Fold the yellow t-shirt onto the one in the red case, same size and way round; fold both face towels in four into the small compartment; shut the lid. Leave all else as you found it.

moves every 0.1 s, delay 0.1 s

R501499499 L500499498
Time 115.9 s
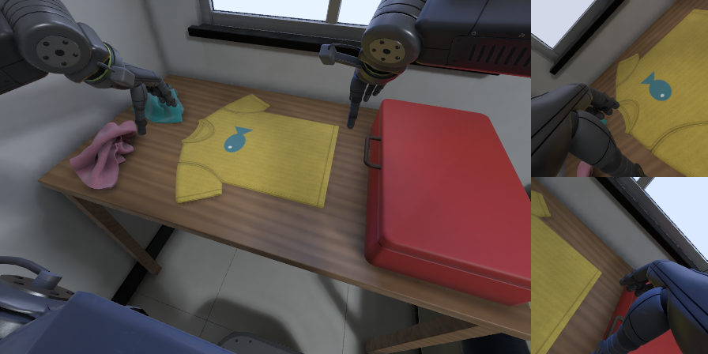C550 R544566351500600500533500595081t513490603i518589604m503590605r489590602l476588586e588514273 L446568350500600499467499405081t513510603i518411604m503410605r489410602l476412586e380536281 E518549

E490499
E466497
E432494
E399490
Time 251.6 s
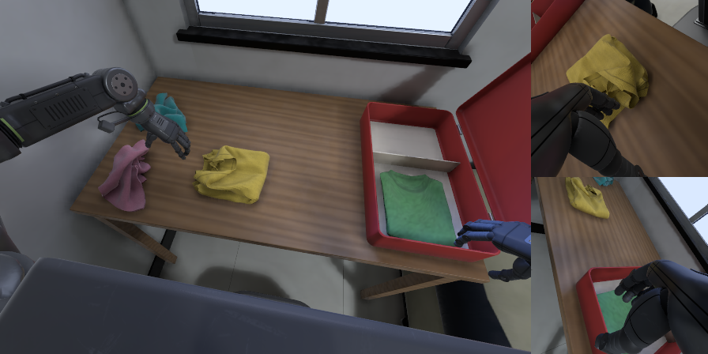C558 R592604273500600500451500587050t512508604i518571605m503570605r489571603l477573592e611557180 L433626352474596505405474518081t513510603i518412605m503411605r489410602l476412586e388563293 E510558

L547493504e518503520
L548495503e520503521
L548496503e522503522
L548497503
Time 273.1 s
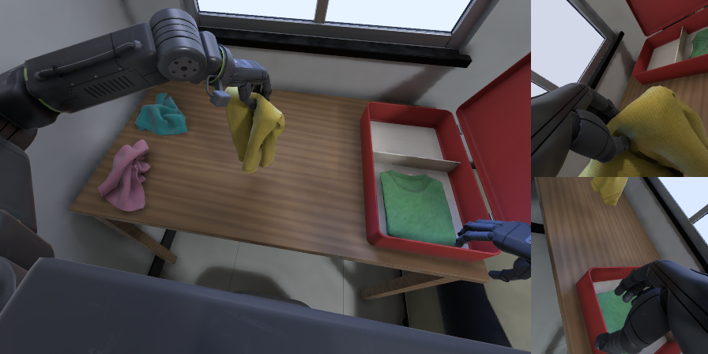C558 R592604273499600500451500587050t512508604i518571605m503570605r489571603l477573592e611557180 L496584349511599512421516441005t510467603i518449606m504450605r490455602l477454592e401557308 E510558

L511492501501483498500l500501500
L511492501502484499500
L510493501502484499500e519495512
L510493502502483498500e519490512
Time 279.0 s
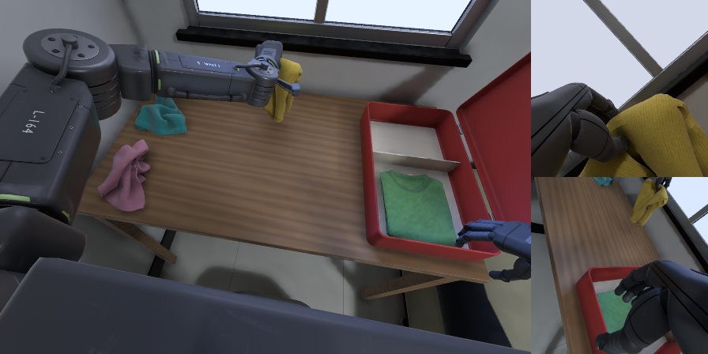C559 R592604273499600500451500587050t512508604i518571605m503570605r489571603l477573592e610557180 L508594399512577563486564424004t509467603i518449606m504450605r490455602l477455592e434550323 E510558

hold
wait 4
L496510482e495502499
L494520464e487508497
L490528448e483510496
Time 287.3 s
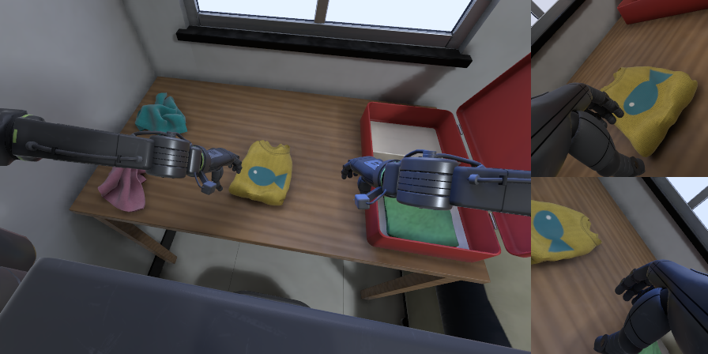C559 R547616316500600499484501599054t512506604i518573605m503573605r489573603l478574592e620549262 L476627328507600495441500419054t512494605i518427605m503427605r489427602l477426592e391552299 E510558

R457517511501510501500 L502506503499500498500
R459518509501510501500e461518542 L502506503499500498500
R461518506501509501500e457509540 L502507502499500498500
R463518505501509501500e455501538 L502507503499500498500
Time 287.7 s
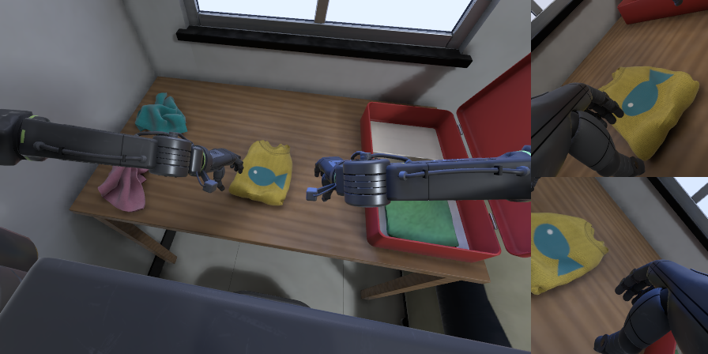C559 R532622320499600500496500600054t512506604i518573605m503573605r489573603l478574592e607556280 L477629330509599493441500419054t512494605i518427605m503427605r489427602l477426592e392553300 E510558

R464518504500509501500e452495536 L502508503499500498500
R464518504500509501500e450494533 L503507503
R464518504500509501500e448492530 L503507503499500498500
R465517503501509501500e449494525 L503507503
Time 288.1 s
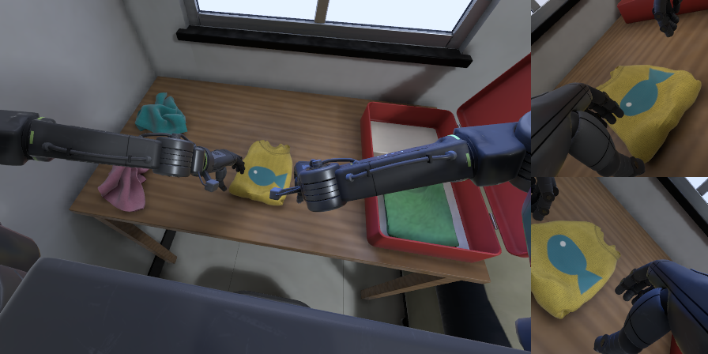C559 R519629322498600500507500600054t512506604i518573605m503573605r489573603l478574592e591556293 L478632331511599492441500419054t512494605i518427605m503427605r489427602l477426592e393554300 E510558

R471514503501508501500e454494519 L502506502499500498500
R478511502501506501500e466498512 L502504502
R488506501 L502502500
hold
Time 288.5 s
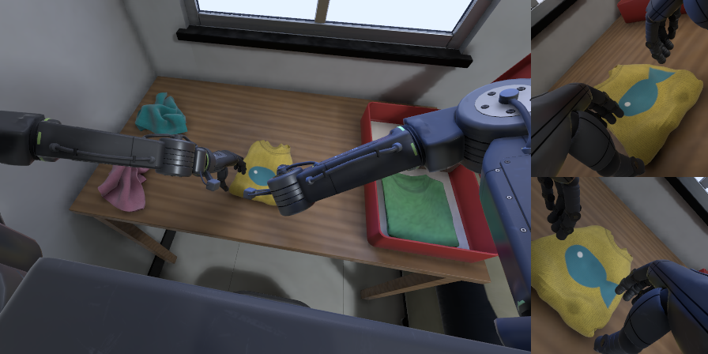C559 R509634323497600501516500599054t512506604i518573605m503573605r489573603l478574592e575554300 L479634332513599491441500420054t512494605i518427605m503427605r489427602l477426592e394555301 E510558

R499500499
R500499499500500500500
hold
hold
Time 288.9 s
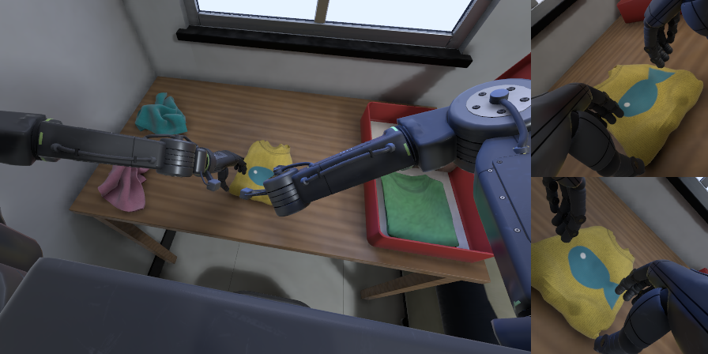C559 R508634324497600501516500599054t512506604i518573605m503573605r489573603l478574592e572554301 L479634332513599491441500420054t512494605i518427605m503427605r489427602l477426592e394556301 E510558

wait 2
R502500499 L502499499
R503500499
L502500499
hold
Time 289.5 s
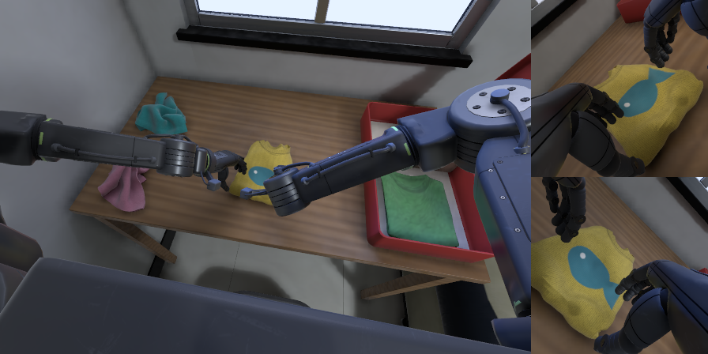C559 R508634324497600501516500599054t512506604i518573605m503573605r489573603l478574592e573554301 L479634332513599491441500420054t512494605i518427605m503427605r489427602l477426592e394556301 E510558

hold
hold
R500504498501500500500l499501500 L501503498501500500500
R500508498503500500500t500501500r500499500l499500500 L502508497503500499500
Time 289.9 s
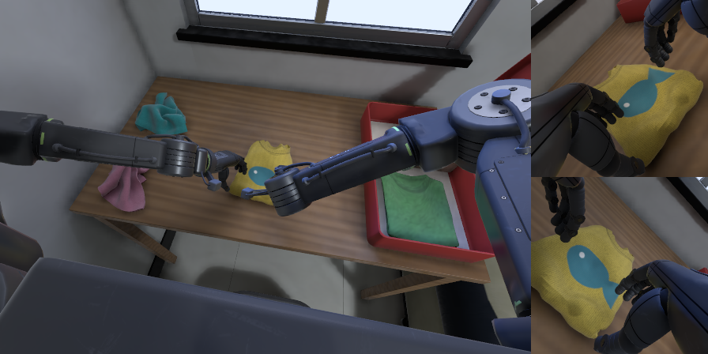C559 R509634324497600501516500599054t512506604i518573605m503573605r489573603l478574592e573554301 L479634332513599491441500420054t512494605i518427605m503427605r489427602l477426592e394556302 E510558

R499515497505500499500i500499500m500499500l499502499 L502515496505500499500l500499500
R499519498507500498500l500501500 L502519496507501499500
R500520497506500499500l501500500 L502520496506501499500
R500517498l500499500 L502517497m500501500l500499500
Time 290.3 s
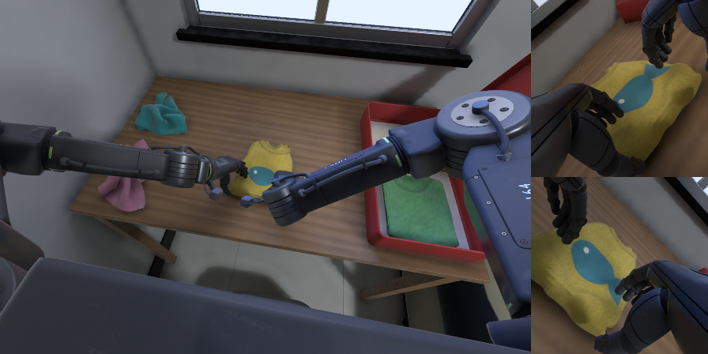C559 R508640323499600507516494598053t512506604i518572605m503572605r489573603l477576591e571558301 L480640332514599497440506420054t512494605i518427605m503427605r489427602l477425592e394560301 E510558

R501514498502501500500e495509500 L501514498e504508501
R501512499 L500511499
R501511499 L500511499
R500511499 L500510499l500501500
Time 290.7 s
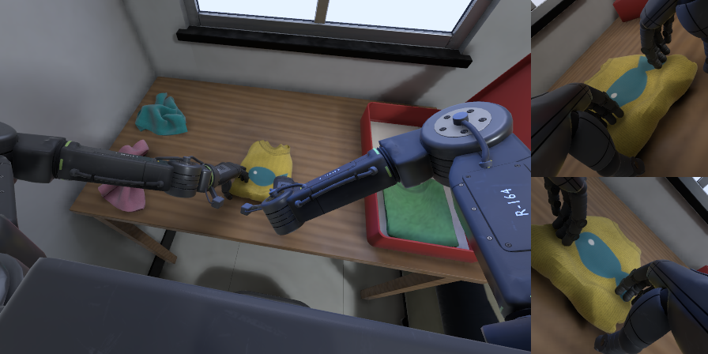C559 R508645323499600509517491598053t512507604i518572605m503572605r489573603l477574592e569563301 L480645331515599499440508420053t512494605i518427605m503428605r489427602l477424592e395565301 E510558

R500509499 L501509499
R500507499 L501506499
L501504499i500501500r500501500
hold
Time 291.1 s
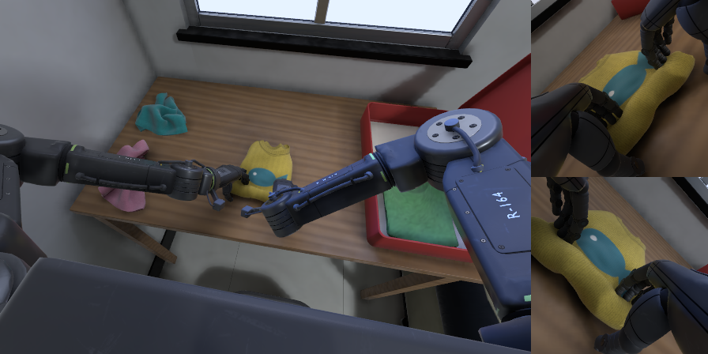C559 R508648323499600509517491598053t512507604i518572605m503572605r489573603l477574591e568566300 L480648331515599499440508420053t512494605i518427605m503428605r489427602l477425592e396567301 E510558

R501501499
hold
Lm500499500
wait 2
Rt500501500r500497500l500497500 Lr500503500l500503500
Rt501508500i500496500m500498500r500494500l500494500 Lt500495500i500503500m500502500r500506500l500506500
Rt500501500i500499500m500499500r500498500l500498500 Lt500500499i500501500m500501500r500501500l500502500
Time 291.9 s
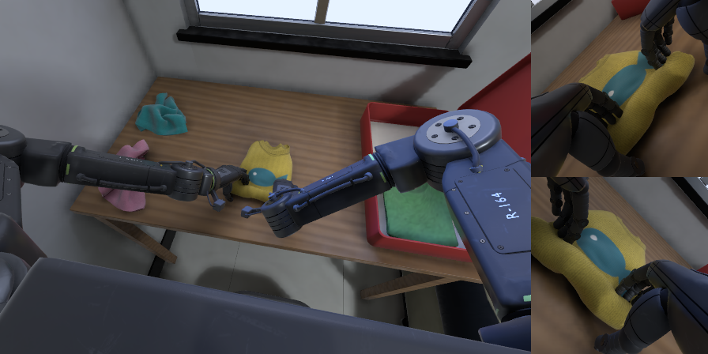C559 R508648324499600510517491598052t512507605i518572605m503572605r489571603l477572592e568566300 L480648332515599499440509420053t512494605i518428605m503428605r490428602l477427592e396567301 E510558

Rt500509500i500494500m500497500r500496500l500497500 Lt500497500i500502500m500501500r500503500l500502500
Rt500498500i500498500m500498500r500502500l500502500 Lt501488499i500508500m500505500r500505500l500503500
Rt500498500 Lt500499500i500501500m500502500r499500500l500499500
Rt500499500m500499500r500500499l501500500 Lt500499500i500502500m500503500r500501500l500499500
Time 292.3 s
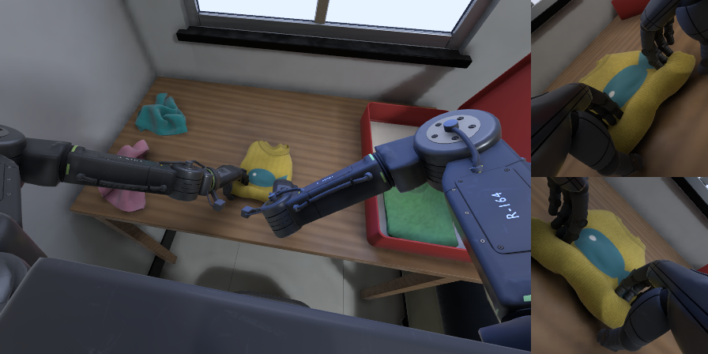C559 R508648324499600510517491598046t513512605i518570605m503570605r489569603l476570592e568566300 L480648332515599499440509421042t513486604i518432605m503431605r490432602l477432592e396567301 E510558

Rt500506499i500497500r500495500l500495500 Lt500504500l500499500
Rt500501500i500499500r500499500l500498500 Lt500499500i500503500m500504500r500503500l500503500
Rt500501500r500497500l500497500 Lt500495500m500501500r500505500l500505500
Rt500509499i500494500m500496500r500497500l500498500 Lt500499500i500501500r500501500l500501500
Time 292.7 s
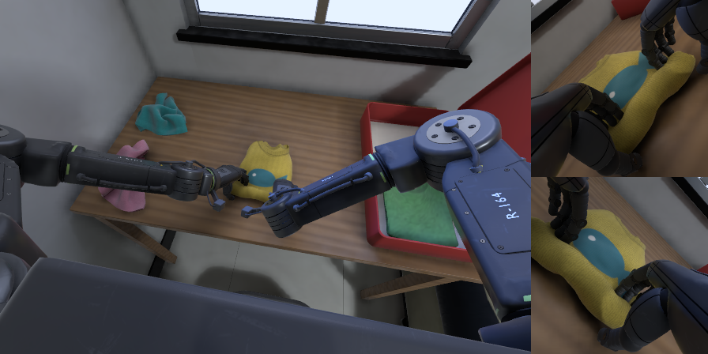C559 R508648324499600510517491598044t513513604i518570605m503570605r489567602l477568592e568566300 L480648332515599499440509421043t513488604i518433605m503432605r490432602l477431592e396567301 E510558

Rt500501500i500496500r500499500l500499500 Lt500497500i500502500m500501500r500503500l500502500
Rt500505500i500496500m500498500r500498500l500499500 Lt501490498i500507499m500504500r500505500l500504500
Rt501510498i500493499m500496499r500498500l500498500 Lt500501500i500501500m500503501r500501500l500499500
Rt501517496i500489499m500495499 Lt500495500i500504500r500505500l500503500
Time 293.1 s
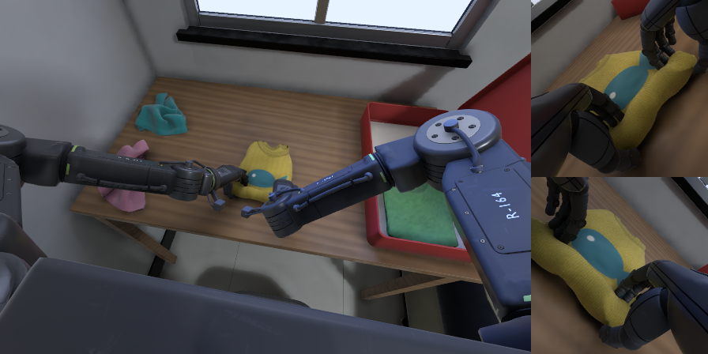C559 R508648324499600510517491598038t513518604i518568605m503568605r489564602l477566592e568566300 L480648332515599499440509421033t513481604i518436605m503434605r490435602l477435592e396567301 E510558

Rt502520494i499487498m500493499r500497500l500497500 Lt500488498i500507499m500504500r500505500l500503500
Rt501516495i499487498m500493499r500496500l500496500 Lt502478494i500512498m500506499
Rt501508498m500494500r500495500l500495500 Lt502480494i500512498m500507499r499506500l500504500
Rt500505499i500491499m500495500r500495500l500495500 Lt501486495i500510498m500507499r499506500l500505500
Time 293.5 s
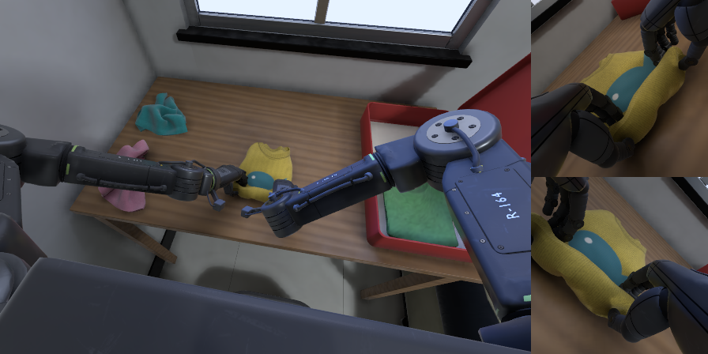C559 R508648324499600509517491598010t514537599i517559604m503560604r489560602l477562592e568566300 L480648332515599499440509421014t514468601i518444604m503438605r490438602l477438592e396567301 E510558

Rt500502500i500493499m500496500r500496500l500496500 Lt500495499i500506499r500506500l500505500
Rt500506498i500491498m500495499r500497500l500497500 Lt500494498i499508498m500505499r500506500l500504500
Rt500505498i500492498r500497500l500497500 Lt500496499i499507499r500505500l500503500
Rt501509497i500490498m500495499 Lt501491497i499509498m500504500r500505500l500503500
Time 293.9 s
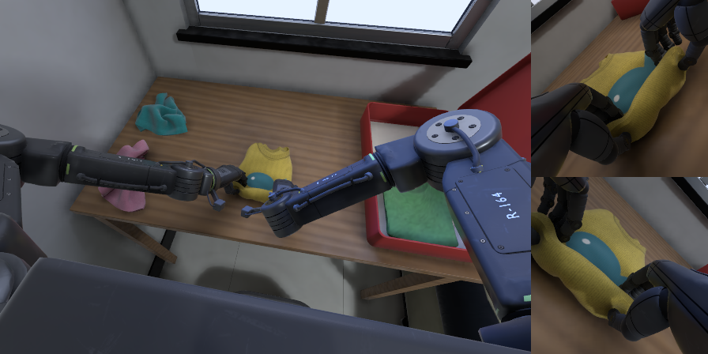C559 R508648324499600509517491598008t514536601i517557604m503557604r489555602l476557592e568566300 L480648332515599499440508421007t514465601i517446604m503444604r489444602l477444592e396567301 E510558

Rt501510496i500489498m500495499r500498500l500498500 Lt501489496i500510497m500504499
Ri500489497 Lt501488495i500511497m500505499r500504500l500503500
Rt501511496i500488497m500494499r500498500l500498500 Lt501488495r500504499
Lr500504499
Rt500511495i499488497r500498500 Li499512496m500504499r500504499l500501500
Rt500512495i499487497m501493498r500498500l501498500 Lt501487494m500505499r500504500l500501500
Ri499487496
Rt501512494 Ll500501500
Rt501513494i500486496r500499500l500499500 Lr500504499
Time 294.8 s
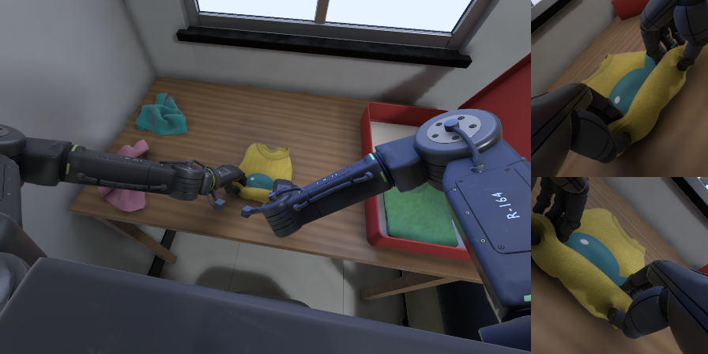C559 R508648324499600510517491598006t515537601i517556605m504555605r489550602l477552592e568566300 L480648332515599499440509421005t514464601i517447605m503447604r489448603l477449592e396567301 E510558

hold
hold
Rm500493498 Li500513496r501505498
hold
Rr500499500l500499500 Lt502486494l500501500
Lr500503499
Rt501514494 Lm500505499
hold
Rm500493497 L499502499
Ri499485495
Rm500492497 Lt501485494i500514496m501505498l500501500
hold
hold
Lt501484493i499514495m500506498l500501500
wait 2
R501498500 L499499499i499515495
R502494500 L499495500500499500500
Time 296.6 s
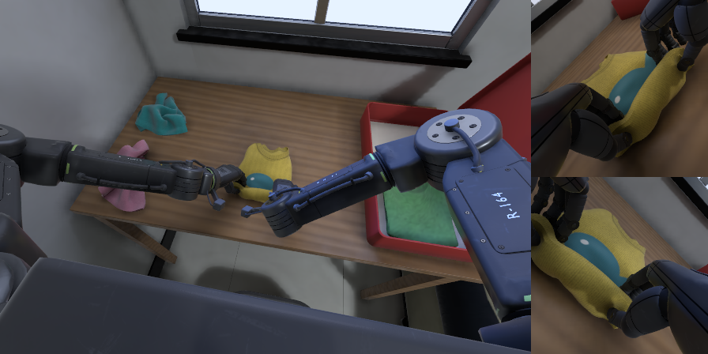C559 R508648324499600510517491598006t515537602i517556605m503555605r489549602l477551592e568566301 L480648332515599499440508421004t514464602i517447606m503447605r489451602l477452592e396567301 E510558

R502488502 L499488502
R503481504500499500500e505484502 L499482504m500506498
R503476506t501515493r500499500e506481502 L500476506501499500500t502483492l500501500
R504472507502499499500e507479502 L501473508502498500500
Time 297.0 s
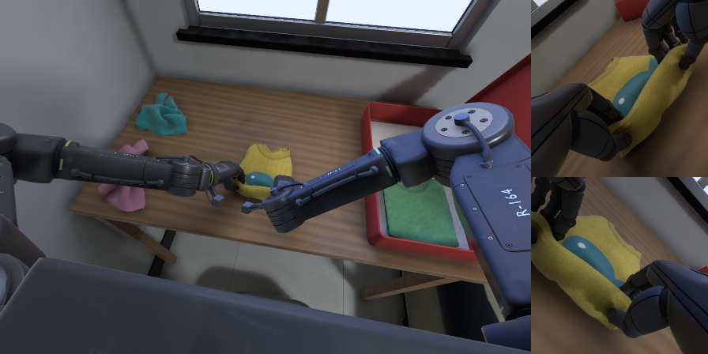C559 R509643324499600509516491598005t515537602i517555605m503553605r489549602l477551592e569563300 L480643332515599499440508420004t513464602i517447606m503448605r489451602l477452592e395565300 E510558

R505470509503500499500l500499500e508479501 L502469510503497499500
R506468511504500499500e506476501 L502467511504498499500m501506498
R506467512504499499500 L503466511504498499500
R506466512504499499500 L503466511504498499500e498483501
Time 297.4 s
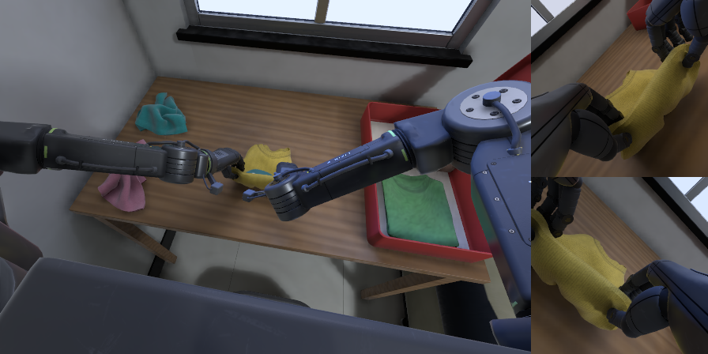C559 R510633328500599512516488598005t515537602i517555605m503553605r489548602l477550592e572555301 L480633336516599503443512419004t514464602i517447606m503448605r489451602l477452592e394560300 E510558

R506465512504499499500 L503466512504497499500
R506466512504500499500 L504466513504497499500
R507467513505499499500e506474497 L505467513505497499500
R509468514505499499500e503466496 L506467513505498498500
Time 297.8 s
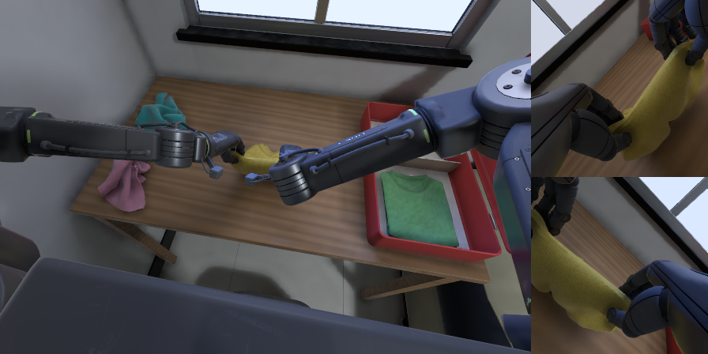C559 R512621333501599517515483597005t515537602i517555605m503553605r489548602l477550592e575547300 L481621341517598508446516418004t514464602i517447606m504448605r489451602l477452592e393554300 E510558

R511468516505499499500e501461495 L508468514505498498500
R512469516505499499500e500458493 L509469514505497498500
R513469517505499499500e503465492 L511469515505497499500i500516494
R514471517505498498500e508473491 L512471515505497499500
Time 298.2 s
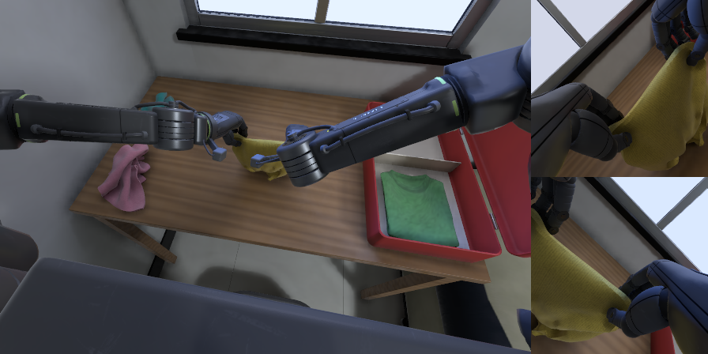C559 R515610339502597523513477597004t515537602i517555605m503553605r489548602l477550592e576534299 L484610346519597514448522417004t514464602i517447606m504448605r489451602l477452592e393550301 E510558

R515471518505498498500e512480490 L513471516505498499500
R516472518505498499500e513485490 L514472516505497499500
R515472518505498499500e514485489 L514471516506497499500
R515472518505498499500e516491490 L514471516506497499500
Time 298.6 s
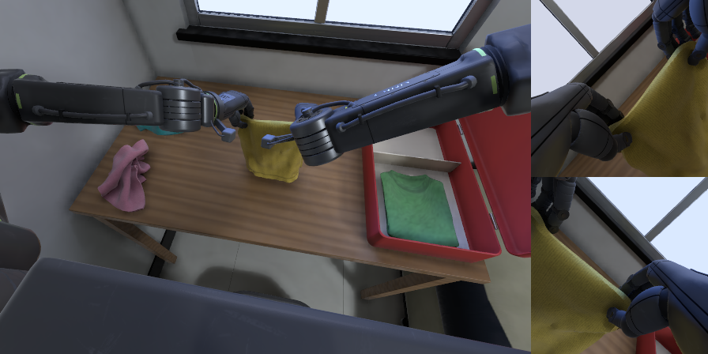C559 R520601345503596528510472595004t515537602i517555605m503553605r489548602l477550592e579526295 L488601352520596520451527417004t514464602i517447606m504448605r489451602l477452592e396547304 E510558

R515472518506498499500e517493490 L513471516506498499500
R515472518506499499500 L513472515505498499500
R513476515505499499500 L511477513504498499500
R510481511504499500500 L508482509503498499500
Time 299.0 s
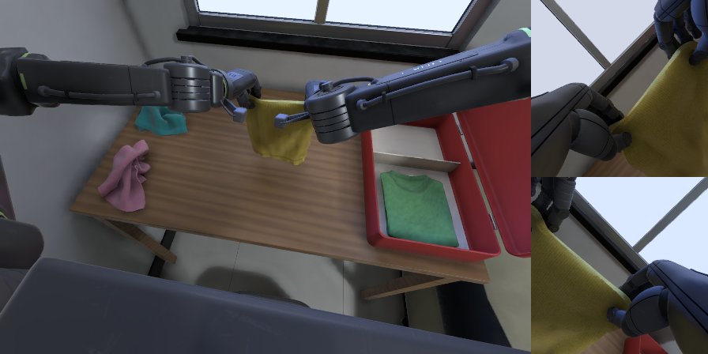C559 R525591352503594534507466594004t515537602i517555605m503553605r489548602l477550592e584522291 L493591358520594526454533418004t514464602i517447606m504448605r489451602l477452592e400543307 E510558

R506489506 L504489505
L502494502502499500500
hold
hold
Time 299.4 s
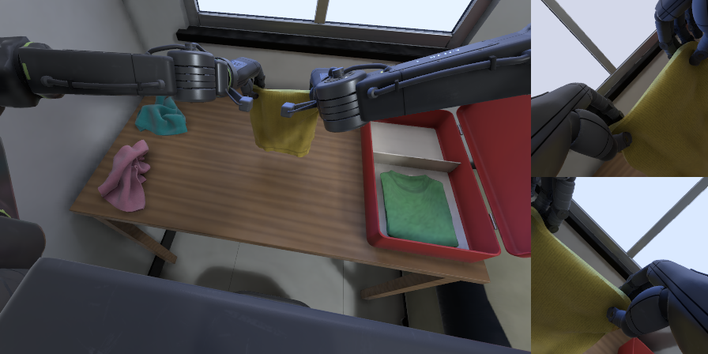C559 R527588355503593537506463593004t515538602i517556605m503553605r489548602l477550592e586521290 L495587361521593529455535418004t514464602i517447606m504448605r489451602l477452592e402542309 E510558

R501500499
hold
hold
hold
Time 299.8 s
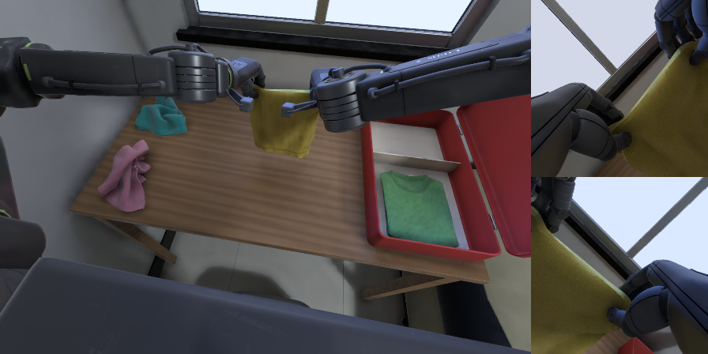C559 R527588355503593537506463593004t515538602i517556605m503553605r489548602l477550592e586521290 L495587361520593529455536418004t514464602i517447606m504448605r489451602l477452592e403542309 E510558

hold
hold
hold
hold
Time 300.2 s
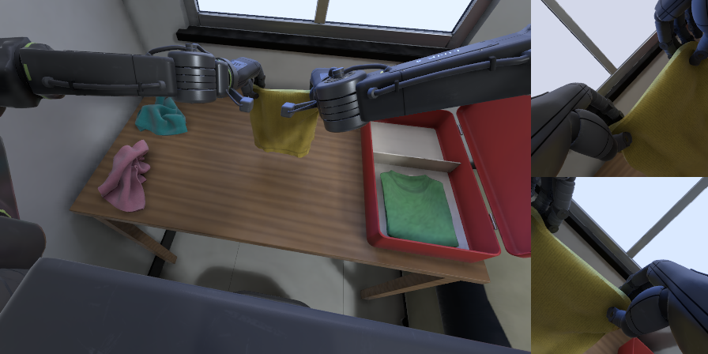C559 R527588355503593537506463593004t515538602i517556605m503553605r489548602l477550592e586521290 L495587361520593529455536418004t514464602i517447606m504448605r489451602l477452592e403542309 E510558

hold
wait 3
B499498500
B497488500
B495473500
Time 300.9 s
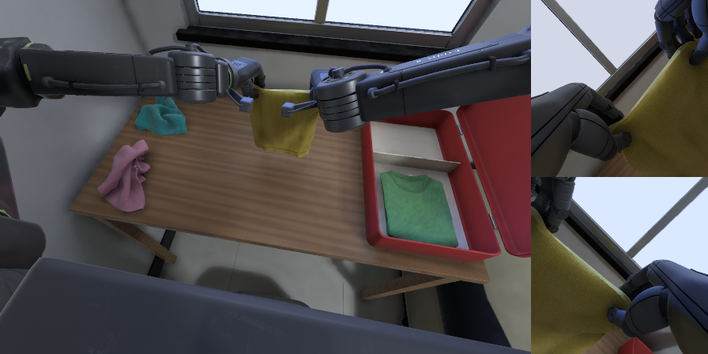C559 R527588355503593536506463593004t515538602i517556605m503553605r489548602l477550592e587521289 L495588360521593529456536418004t514464602i517447606m504448605r489451602l477452592e403542309 E510558

R505499497500500500500 B492459500
B490452500
B490453500
B493464501
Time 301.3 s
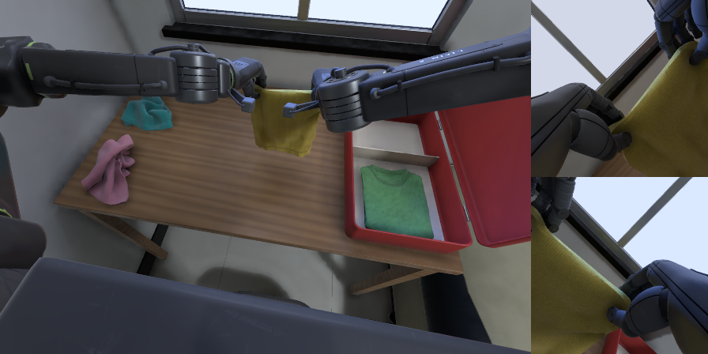C559 R527588354503593536506464593004t515538602i517556605m503553605r489548602l477550592e584521290 L495587360520593529455536418004t514464602i517447606m504448605r489451602l477452592e400542310 E510558

B496480501
R493500502
hold
hold
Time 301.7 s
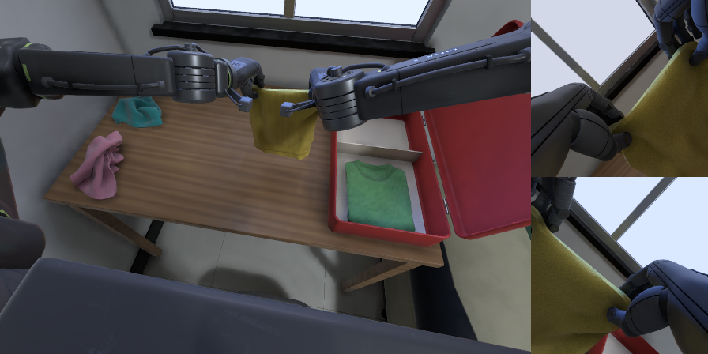C559 R526588355503593536506464593004t515538602i517556605m503553605r489548602l477550592e585521290 L494587361520593529455536418004t514464602i517447606m504448605r489451602l477452592e402542309 E510558

hold
hold
hold
hold
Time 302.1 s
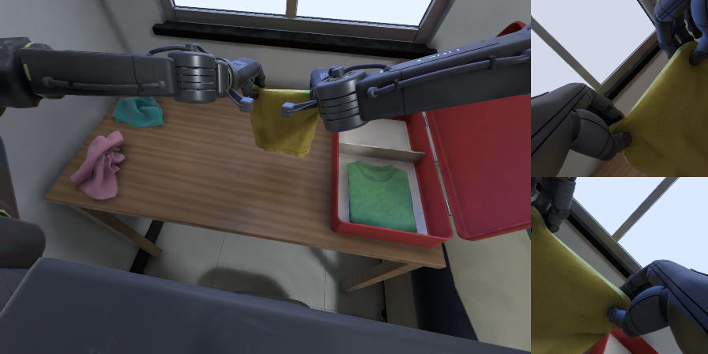C559 R527588355503593536506464593004t515538602i517556605m503553605r489548602l477550592e586521290 L495587361520593529455536418004t514464602i517447606m504448605r489451602l477452592e402542309 E510558

hold
hold
hold
R501499498 L501499498 E490500
